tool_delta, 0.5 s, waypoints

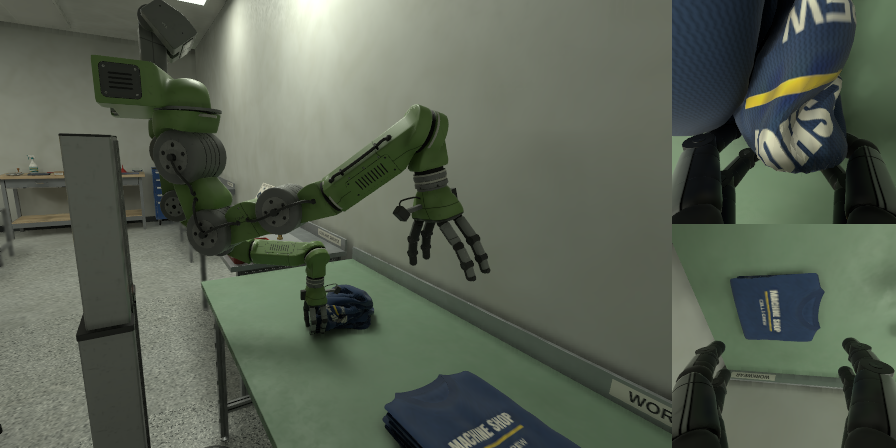R 217 214 643, 26 97 0, -47 13 87, 126, tips 18 -74 147, 18 74 147, -18 74 147, -18 -74 147. L -56 600 1088, 0 100 1, 32 0 -95, 50, tips 18 29 147, 18 -37 146, -18 -24 147, -18 29 147. Base. Camera 1435, 1 22 98, 100 -3 0

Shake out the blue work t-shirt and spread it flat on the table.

R500500500t500500500r500500500 L499500502500500500485t500490500i500506500m500509500r500491500
